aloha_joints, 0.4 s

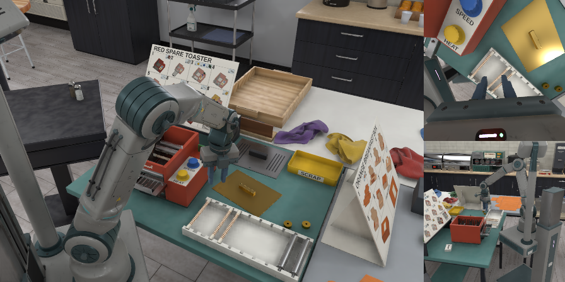R joints 22 22 52 115 -19 56 -48, 445 152 166, -7 0 -100, 100 -5 -7, 32. Torso joints 440. Base. Camera 136 -634 913, 28 77 -58, 94 -35 0
[0.388, 0.387, 0.903, 2.010, -0.324, 0.969, -0.836, 0.29, 0.440, 0.000, 0.000, 0.000]

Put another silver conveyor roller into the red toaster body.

[0.472, 0.471, 0.775, 1.978, -0.393, 0.891, -0.726, 0.29, 0.440, 0.000, 0.000, 0.000]
